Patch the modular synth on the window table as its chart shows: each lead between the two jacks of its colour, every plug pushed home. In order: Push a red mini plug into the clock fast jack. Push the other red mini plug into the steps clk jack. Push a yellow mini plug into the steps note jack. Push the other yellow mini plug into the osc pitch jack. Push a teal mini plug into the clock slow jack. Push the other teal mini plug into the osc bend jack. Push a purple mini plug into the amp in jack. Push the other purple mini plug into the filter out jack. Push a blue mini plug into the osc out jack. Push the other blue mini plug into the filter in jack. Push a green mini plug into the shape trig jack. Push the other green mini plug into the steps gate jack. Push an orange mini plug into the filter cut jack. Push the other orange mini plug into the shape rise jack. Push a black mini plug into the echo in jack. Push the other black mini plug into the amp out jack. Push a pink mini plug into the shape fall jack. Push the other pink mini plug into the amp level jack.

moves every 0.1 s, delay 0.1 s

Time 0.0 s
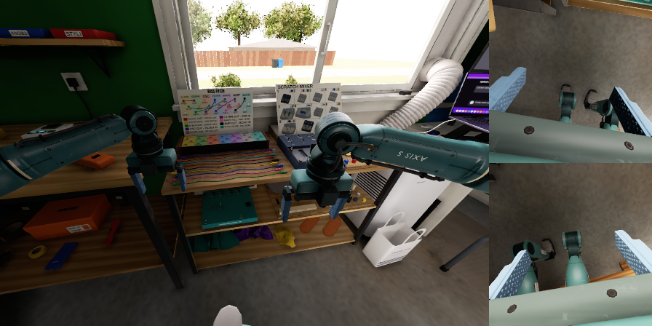C533 R538583318499600501600500507110e609539294 L440587347500600500600500506110e391542289 E496534

hold
R500498500 L500498500
R500492500e500492500 L500492500e500492500
R500484500e500484500 L500484500e500484500
R500477500e500478500 L500476500e500478500
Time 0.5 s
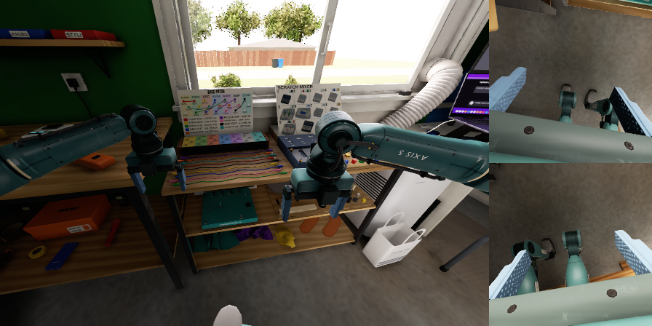C533 R538583318499600501600501507110e609540294 L440587347500600500600500506110e391543289 E496534

R500474500e500477500 L500474500e500477500
R500477500e500479500 L500477500e500479500
R500480500e500481500 L500480500e500481500
R500483500e500483500 L500483500e500482501
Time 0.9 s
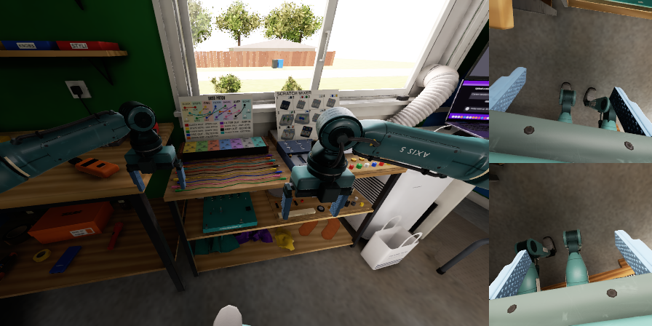C533 R538581318499600501600501507110e609539294 L440585347500600500600500506110e391542290 E496534

R500482500e500481500 L500482500e500481500
R500480500e500480500 L500481500e500480500
R500481500e500480500 L500481500e500481500
R500481500e500481500 L500481500e500481500
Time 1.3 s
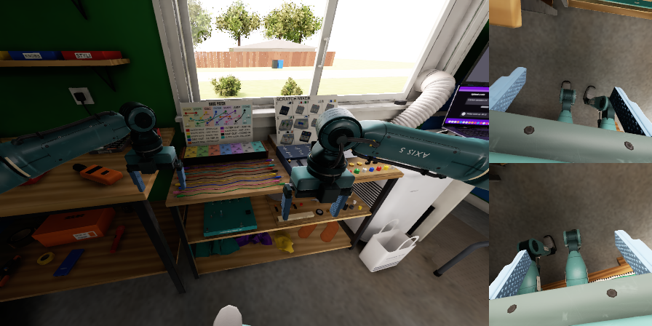C533 R538581318499600501600501507110e609539294 L440585347500600500600500506110e391542290 E496534

R500482500e500481500 L500482500e500481500
R500486500e501483500 L500486500e500483500
R500493500e500490500 L500493500e499489501
Re500497500
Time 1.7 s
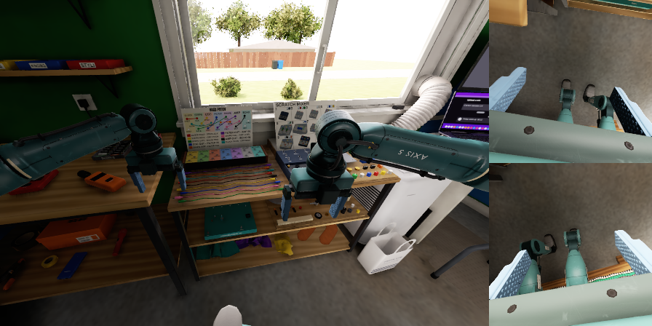C533 R538583318499600501600500507110e609540294 L440587347500600500600500506110e391543290 E496534

hold
hold
hold
hold
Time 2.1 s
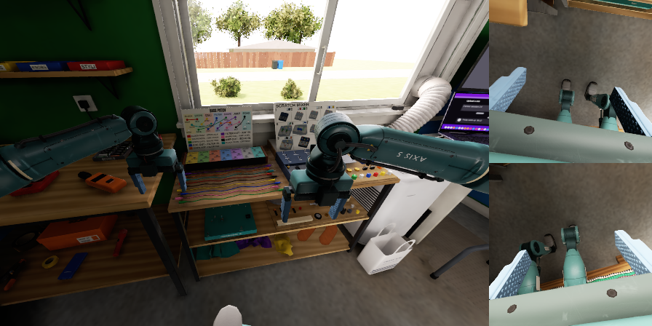C533 R538583318499600501600500507110e609540294 L440587347500600500600500506110e391542289 E496534

B505500501
B514499502
B525498503
B536497504
B545497506
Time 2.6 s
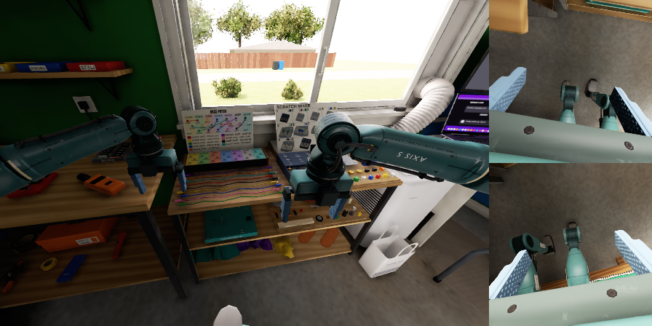C533 R538583318499600501600500507110e609540295 L440587347500600500600500506110e391542290 E496534

B553496507
B559496508
B564495508
B568495509
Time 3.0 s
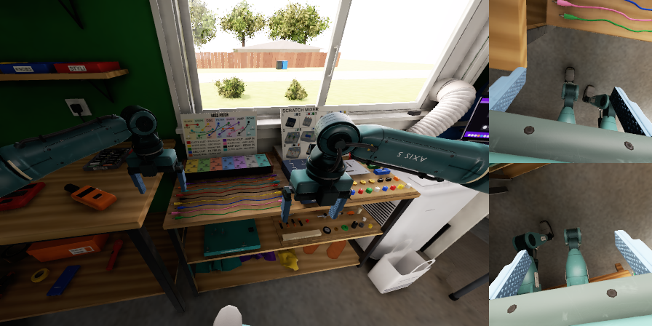C533 R538583318499600501600500507110e609540295 L440587347500600500600500506110e391542290 E496534

B571495510
B571496510
B570496509
B567495508
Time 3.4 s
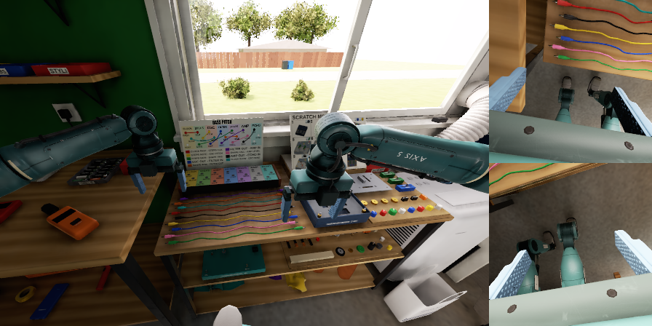C533 R538583318499600501600501507110e609540294 L440587347500600500600500506110e391542289 E496534

B563495508
B557496508
B549497507
B541497506
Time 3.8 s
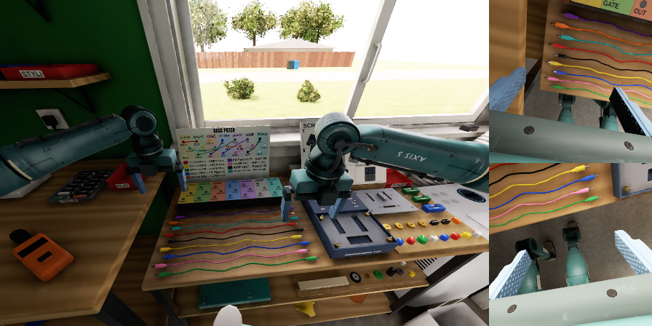C534 R538583318499600500600501507110e609540294 L440587347500600500600500506110e391542289 E496534

B532498504
B522498503
B511499501
hold
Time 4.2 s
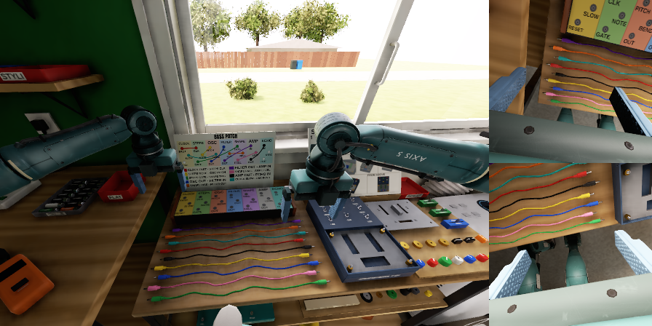C534 R538584318499600500600501507110e609540294 L440587347500600500600500506110e391542289 E496534

hold
hold
hold
hold
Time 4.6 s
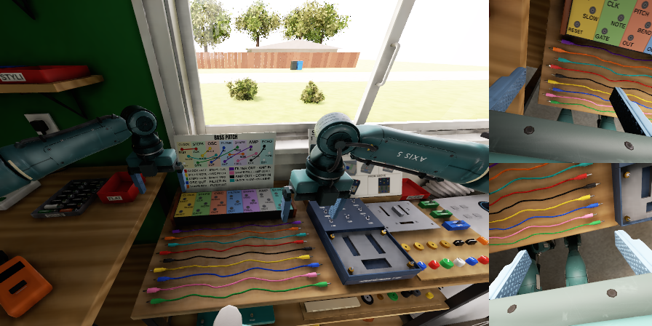C533 R538583318499600501600500507110e609540294 L440587347500600500600500506110e391542290 E496534

E503509
E510529
E517548
E519552
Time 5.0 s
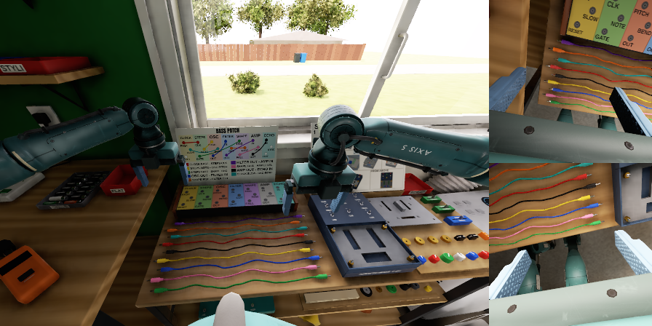C537 R540582318499600501600500505110e610539293 L442586348500600500600500504110e392541292 E497537

E513537
hold
hold
hold
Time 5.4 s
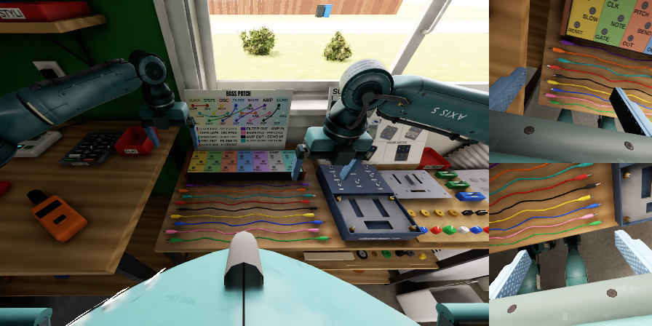C546 R545579317500600501600500500110e614536288 L449583353500600500600500499110e396538300 E500546

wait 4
R498500499500500501500
R495501498499501502500
R491502496497502505500
R487503493495502507500e501500499 Le499500500
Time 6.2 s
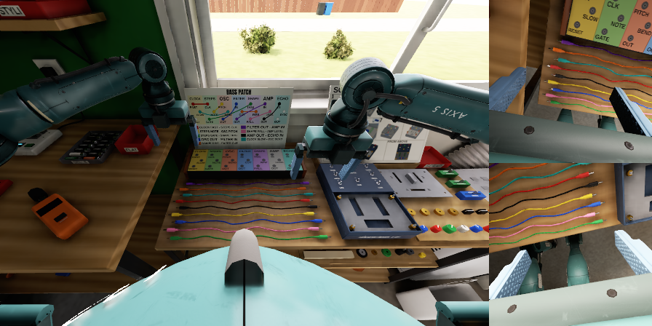C546 R543579317498600500600502499110e614536288 L449583353500600500600500498110e396538300 E500546

R483503491494503510500e502499498
R478502489493505512500e501501499
R474501487492506514500e500502499
R470500485490507516500e500502499
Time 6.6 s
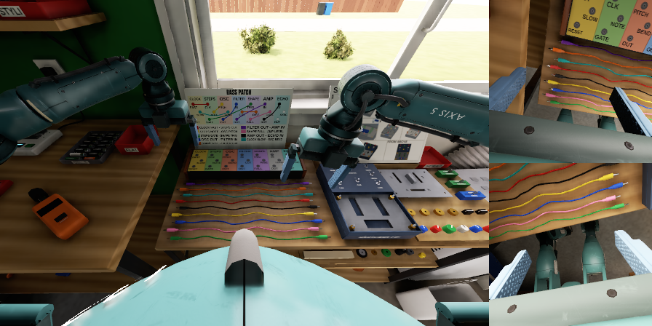C546 R535581313482598491598517492110e614536288 L449583353500600500600500498110e396538300 E500546

R467497485488509517500e501501499 Le500502500
R464493485485512519500e501501499 Le500501501
R462489486484514521500e502503499
R461485489482517522500e502504499
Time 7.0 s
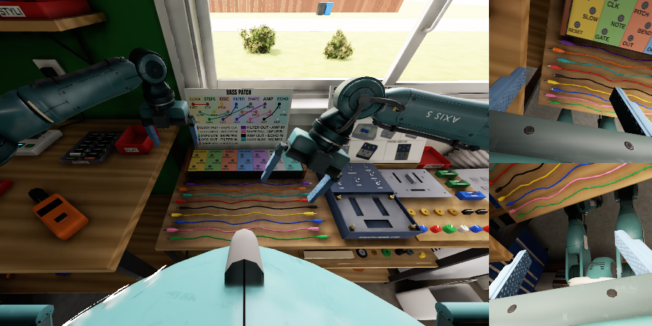C546 R521579307456587479589538474110e614537288 L449583353500600500600500498110e396538300 E500546

R460480493479519522500e502503499
R461476498477522522500e502503499
R464472505475524522500e502504498
R468470514473527522500e502503498
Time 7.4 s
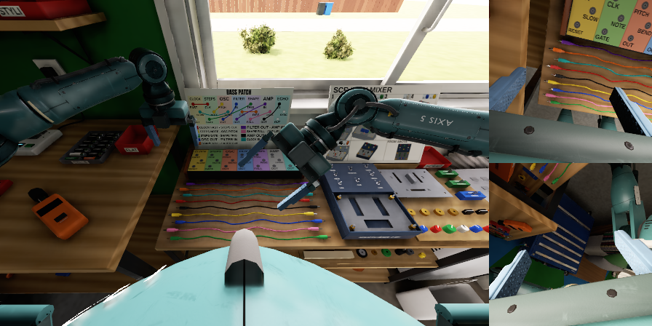C546 R505570304425561473562549438110e614538287 L449583353500600500600500498110e396538300 E500546

R473471524471530521500e503503497
R478474533470532520500e502503498
R485477542469533519500e502506498
R493482549471534518500e501504499
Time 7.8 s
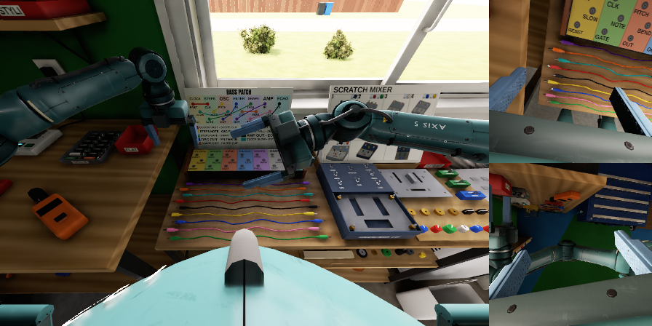C546 R495558315404528492515527405110e615539287 L449583353500600500600500498110e396538300 E500546

R501488554473534517500e501505499
R507496556476535514500e499506501
R513505556478535509500e497503503
R518516552477534504500e495501505
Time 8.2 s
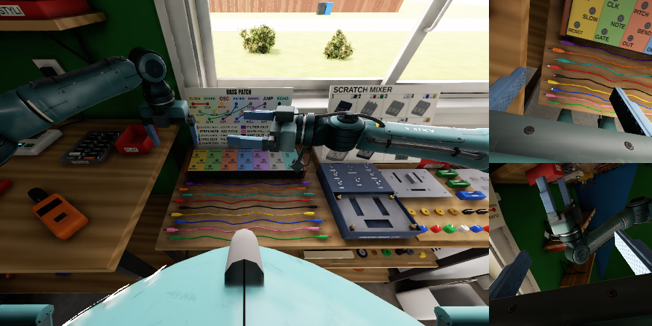C546 R496554337406510533466488407110e615540287 L449583353500600500600500498110e396538300 E500546

R522525548473534501500e494499507
R525535542467534500500
R528540535464535500500
R531542526462537501500e486485514 Le500500501
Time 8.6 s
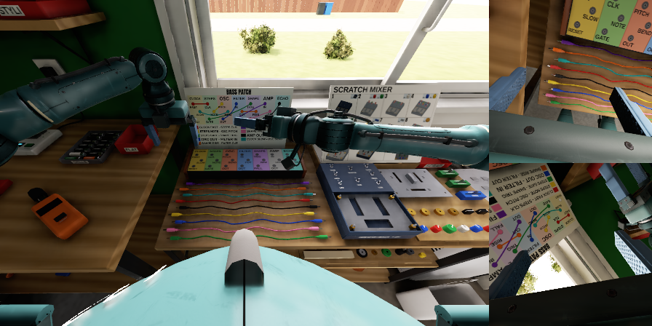C546 R505566356430530565430455445110e612540289 L449583353500600500600500498110e396538300 E500546

R536541516463539501500e485482513
R539538507466540499500e484479513
R542534498469540497500e483480512
R543528490472539495500e484479510
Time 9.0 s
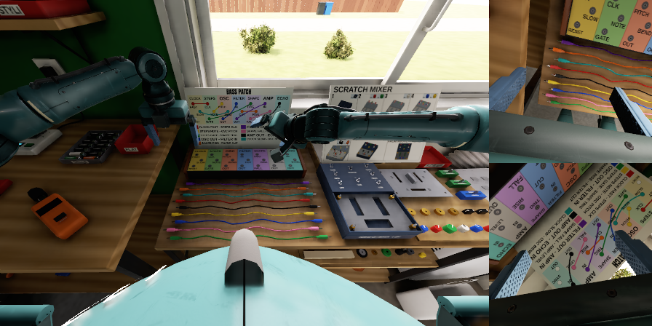C546 R520583362469565569419443517110e607533295 L449583353500600500600500498110e396538300 E500546

R544522483476538493500e483479509
R542514478479537491500e483478508
R540507474482535489500e484481507
R537501472485532488500e486483505
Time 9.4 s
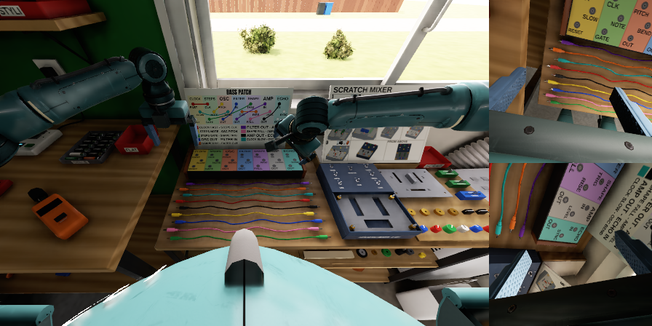C546 R538591354509587549440465572110e600525298 L449583353500600500600500498110e396538300 E500546

R534496472488529487500e487484504
R529492473490526487500e488484503
R525489474491524488500e488486503
R521487476493521489500e490488502
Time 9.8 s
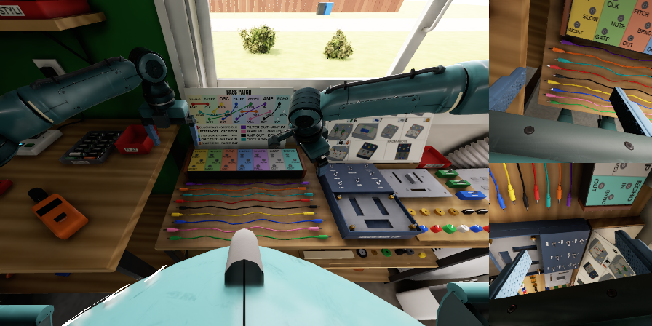C546 R551589343540589524471488595110e595518300 L449583353500600500600500498110e396538300 E500546

R517486479494517489500e491489501
R514487483495514490500e492491501
R510489486497511492500e493493501
R507491489498508494500
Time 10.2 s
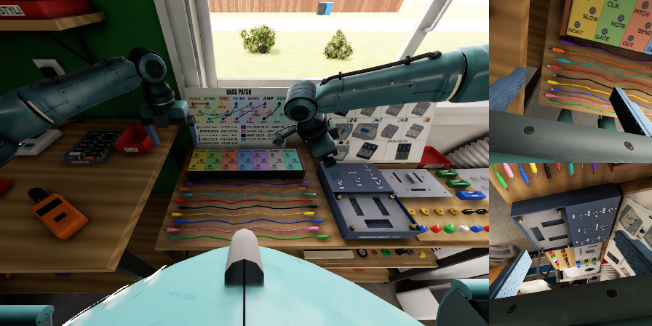C546 R558583334556583505494498600110e592513300 L449583353500600500600500498110e396538300 E500546

R505494493498505496500
R503497497499503498500
hold
hold
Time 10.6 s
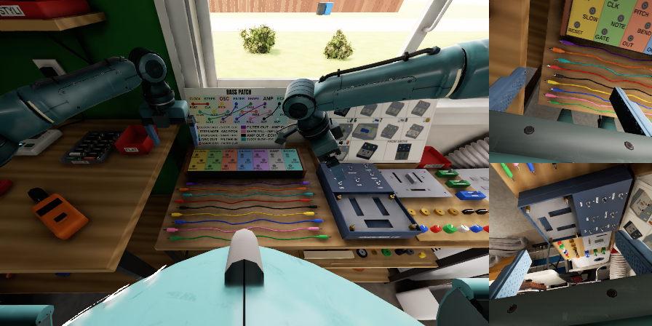C546 R560581332560580500500500600110e591512300 L449583353500600500600500498110e396538300 E500546

R498506500500500500460 L500501498499503501460
R495514501500500500460 L499503496498506502460
R491526503499500500460 L498506494496510503460
R489535505500500500460 L497508492495514505460
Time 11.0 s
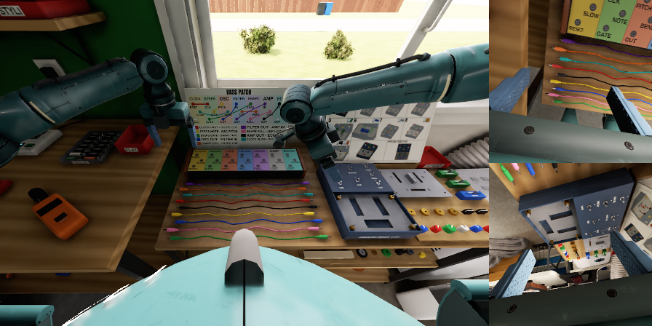C546 R559585332560580500501500600094e590513302 L448584352498600498600502493097e396538300 E500546

R489543505500500500460e482522514 L497509491494517506460
R491544506500499500460e484522512 L497509490494518506460
R497543506500499500460e487524510 L496509490494518506460
R502540507500500500460e492523507 L496509489494518506460
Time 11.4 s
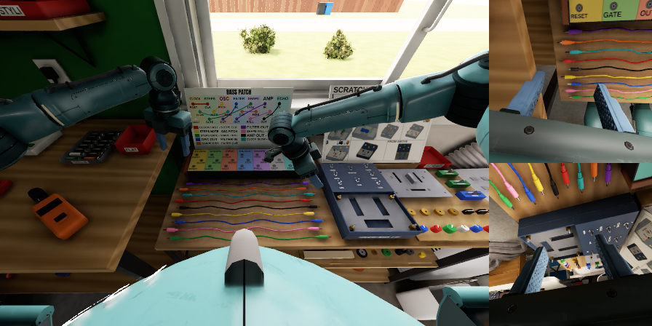C546 R555602334560580500500501600058e583522307 L447587348489599492595508469061e398539301 E500546

R505530505500500500468 L497509490494518506465e504496504
R504519504 L497509490494518506500e505491503
R502509502 L496508491494518506500e505491503
L496508491494518506500e506495504
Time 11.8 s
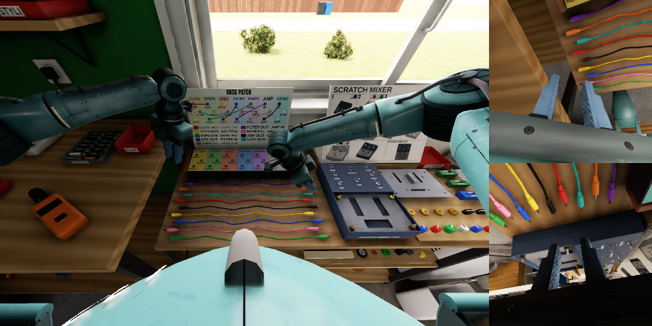C546 R556614336561579499500501600022e581530309 L446591344477597488582513444025e400538302 E500546

L496509491494518506500e504493502
L496509491494518506500e504492502
L496508491494517506500e505497503
L497508491494517506500e507494504
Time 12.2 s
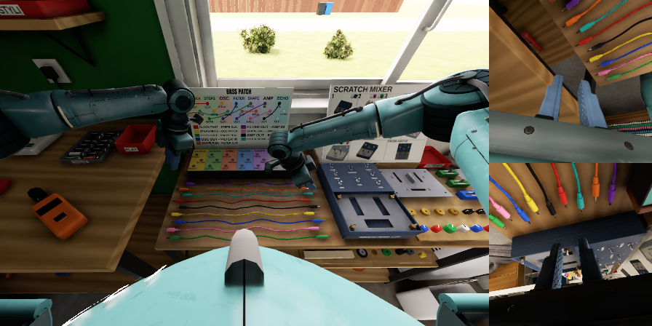C546 R556614336561580499500501600022e581530309 L444595341465593487564513424021e402534303 E500546

L497509491493518506500e508490504
L496508492494518506500e506494503
L496508492494518506500e504498502
L496509492494518506500
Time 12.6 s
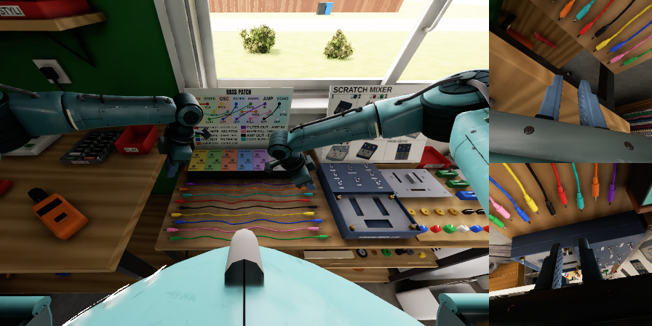C546 R556614336561580499500501600022e581530309 L442598337454588490541511409021e404532305 E500546

L496512494494518506500
L495516496494517506500
L493524500494517506500
L492529504495516505500
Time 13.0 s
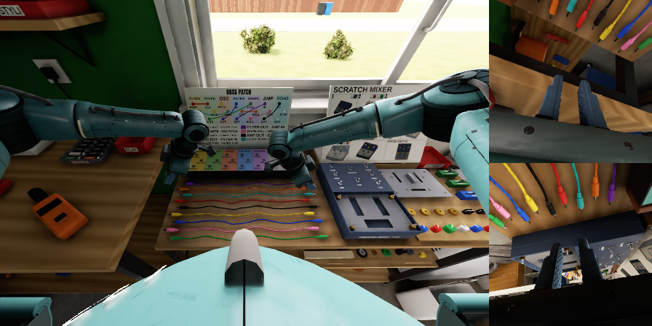C546 R556614336561580499500501600022e581530309 L440604335445583495516505401021e406533306 E500546

L492526506496512504500
L494518505497508503500
L498509502
hold
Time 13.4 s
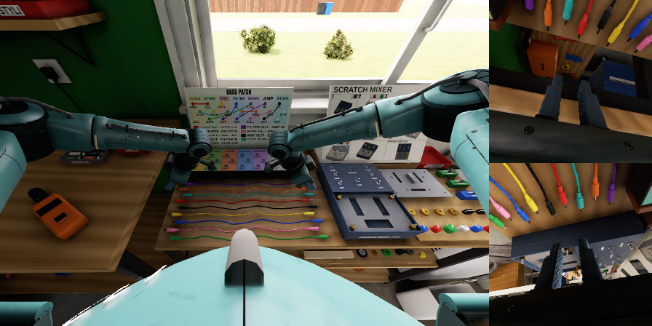C546 R556614336561580499500501600022e581530309 L437613337440580500500500400021e408538307 E500546

L500500500
hold
R500501500 L500501500
R501506499 L502505499
R503513498 L504512497500501500500
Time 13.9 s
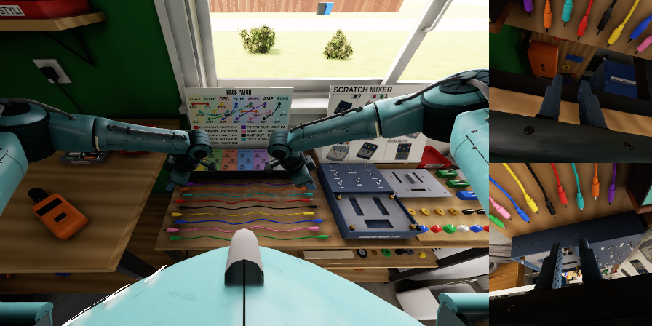C546 R556614336561580499500501600022e581530309 L437614337440580500500500400021e409538307 E500546

R504522498501500501500 L505521495
R504529498 L504528495
R502530498 L503529497e509513503
R500527499e498525500 L501527499
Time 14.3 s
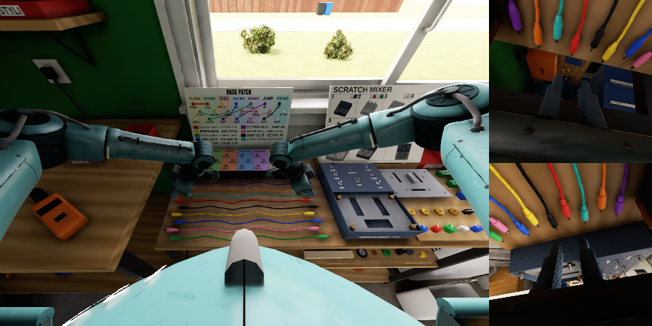C546 R558624335560580500500500600022e581535310 L439623335440580500499500400021e411543308 E500546

R500520500e501521499 L500520499
R500514500 L500513499
R500506500 L500506500
hold
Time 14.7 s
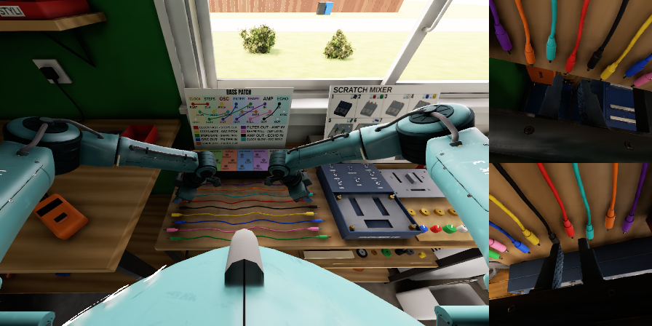C546 R558632335560580500500500600022e580543310 L439631335440580500499500400021e413547309 E500546

hold
hold
R500503502500500500496 L500504502500500500496
R499508503 L501510504
R499511502 L501513503
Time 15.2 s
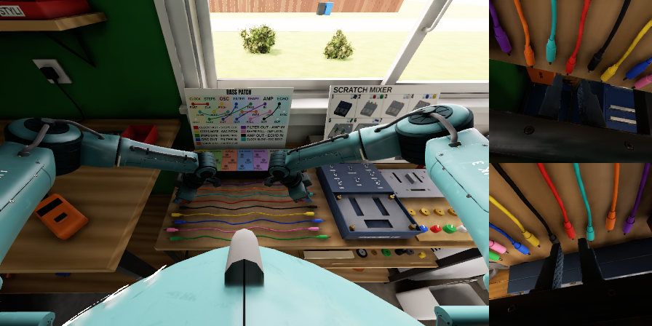C546 R558632336560580500500500600018e580544310 L439632335440580500499500400021e414548309 E500546

R500511501500499499500 L500512501
R500511500 L500511500
R500510500500500500500 L500510501
R500506500 L500506500
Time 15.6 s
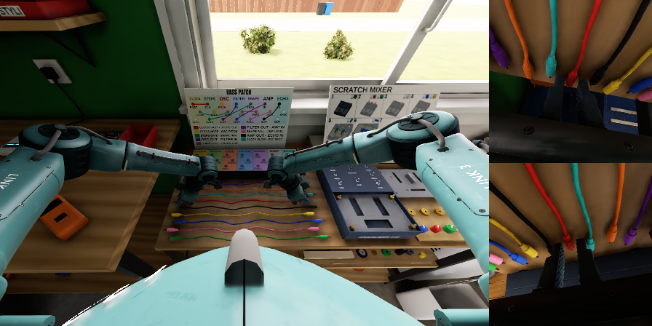C546 R558637336561580500499500600018e578547310 L440637336440580500499500400017e416551309 E500546

L500503500
hold
R500503500500500500482 L500503500500500499483
hold
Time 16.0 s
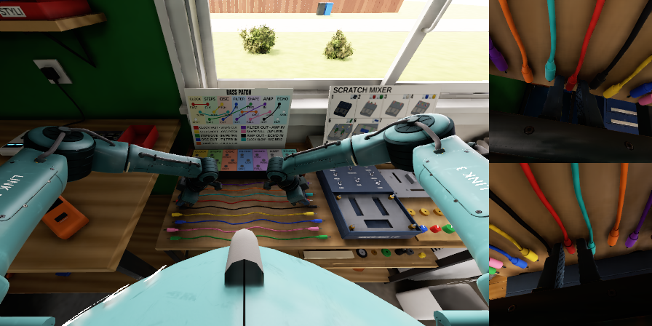C546 R558637336560580500500500600018e578548310 L440638336439580501499500400017e416552309 E500546

hold
L499503500500500500500
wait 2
R500499501 L500499501
R500494501500500501500 L500494501
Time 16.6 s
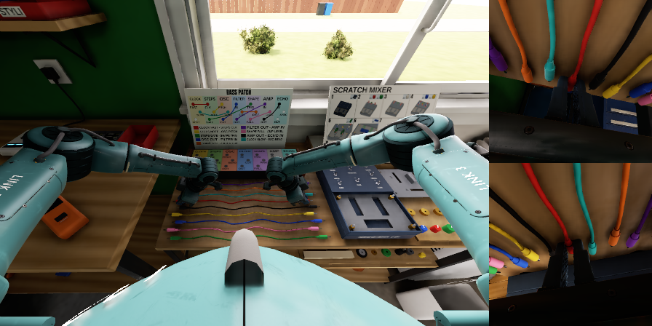C546 R557637336561579500500500600009e577548310 L440638336440580501499500400009e416552309 E500546

R499483501501501503500 L501484501502498498500
R497473500503503506500 L503475500504496496500
R495467500505505510500 L504470500507493493500
R495467501507507513500 L504469500509491490500
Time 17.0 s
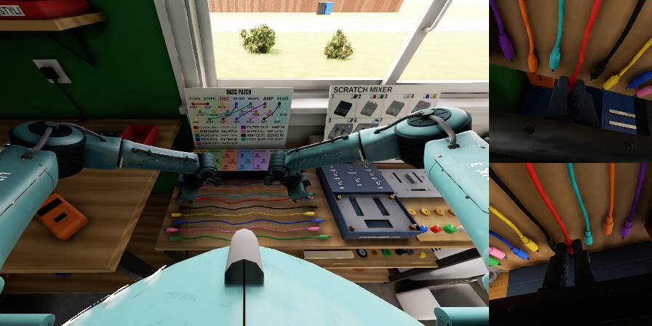C546 R557631336557582501502498600009e581543309 L440632336442582501502503400009e413548308 E500546

R495473501508508515500e529479487 L503473501510490489500e484490493
R495481502508509516500 L503479502510489489500e480487490
R494489502508509516500 L504487502511489488500e480491489
R494493503508509516500 L504492503511489487500e480495488
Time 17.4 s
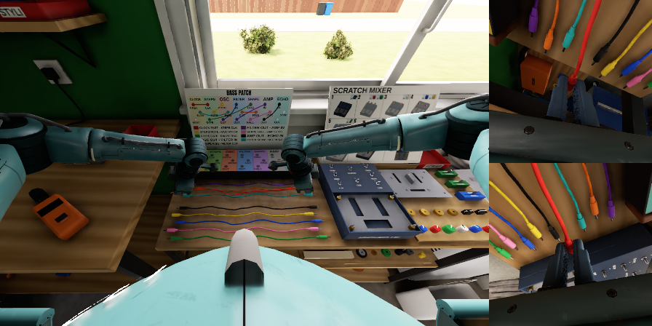C546 R555621337540592505514488598009e593536304 L442621336454589506517515403009e404543304 E500546

R494495502508508516500 L504495503511489488500e482499488
R495494503508508517500 L504495503511489488500e483498488
R495494503508508517500 L504496503511489488500e483500487
R495495503508508516500 L504496503511490488500
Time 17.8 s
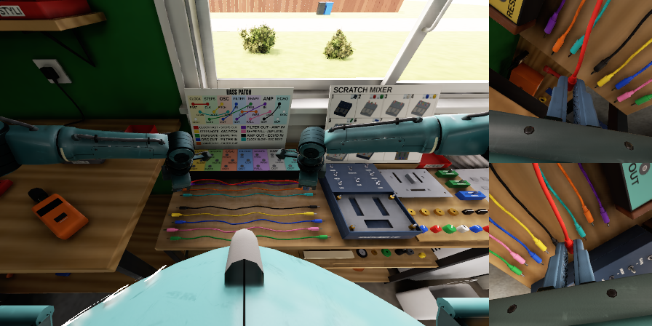C546 R552617338518597513529482594009e604535297 L444618338469594514536525410009e396541299 E500546

R494494504508508516500 L504495504511490488500
R494494503508509516500 L504495503511489489500
R495493503509509516500 L503494504511489489500
R495493503509508516500 L503494504511489488500
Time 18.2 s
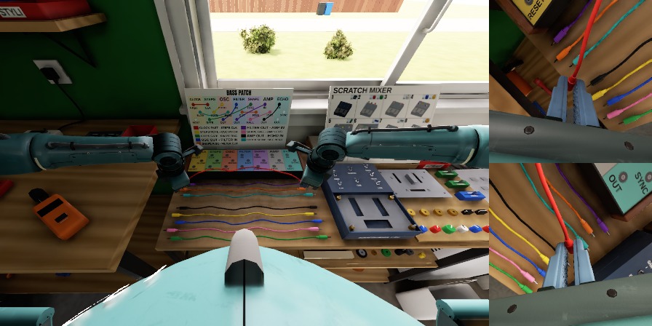C546 R550615339498597524545480587009e612537290 L445616339482595525554531422009e389542294 E500546

R495493503508508516500 L503494503511489488500
R495492504508508517500 L504494503511489488500
R495492504508508517500 L504494504511490488500
R495492504508508516500 L503494504511490488500
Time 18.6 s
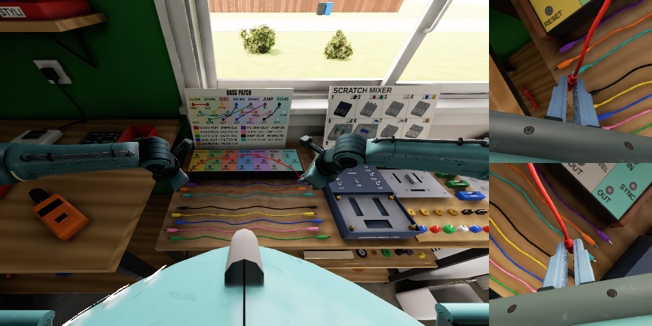C546 R548612341480591537559482578009e619540281 L447613340494592538571531437009e384544288 E500546

R492492504508508515500 L502493504511489488500
R487492505508508514500 L502494504511489488500
R475494507506507512500 L503493504511489488500
R461495509505505510500e485512521 L502494504511490489500
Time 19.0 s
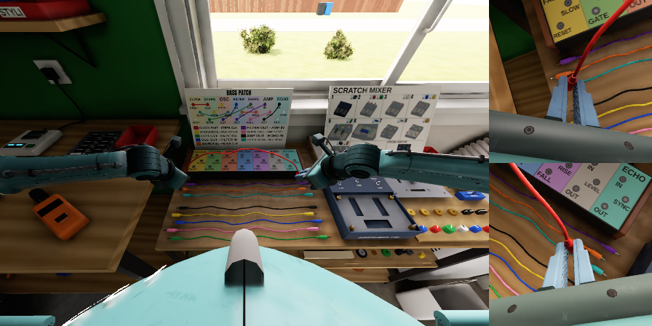C546 R545609342466580550572487569009e623543275 L448611342502585552584526453009e380546283 E500546

R451496511504503508500e477513531 L501494506511490489500e496505492
R447497512503503506500e472515534 L499494510511489488500
R446497512503503506500e466518534 L498494516511489488500
R445497512504503506500e463519532 L495496521511490489500
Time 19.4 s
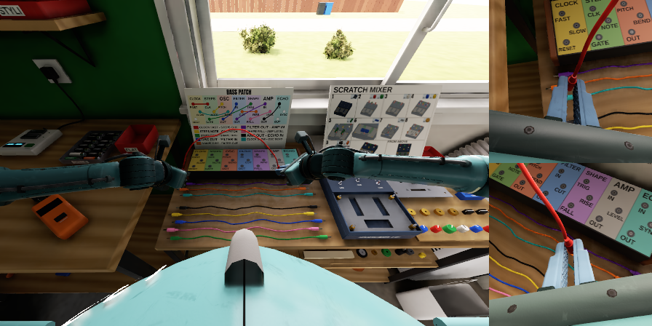C546 R526606347460572557577493564009e615548286 L448607345507575565594517470009e377548279 E500546

R445496512504503506500e461519529 L494497527510491490500
R445496512503503506500e458519526 L494500531509491491500
R447497512503503506500e457519522 L497504535506493493500
R451497511503503506500e459516518 L500508538504496496500
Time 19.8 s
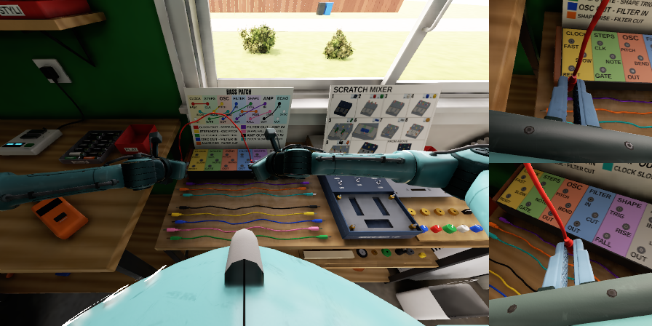C546 R503605352457566562580496560009e599556298 L446606355508564576599505486009e378551279 E500546

R462498508503502504500e467511513 L502511541503498497500
R475498505502502503500 L503512542
R488499502 L503512542
L503511539501499500500
